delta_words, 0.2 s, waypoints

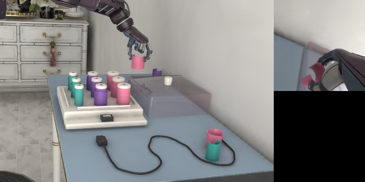R 24 277 1298, 0 100 0, 99 0 -16, 42, tips 13 12 105, 20 67 105, 6 66 105, -8 34 48, -18 34 44. Base. Camera 418, 2 30 95, 100 -7 0

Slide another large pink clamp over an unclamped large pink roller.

R left 41 up 10 near 44 tipleft 1 close 14t501519497i499491499m500491498r499501499l500500500 B500500500
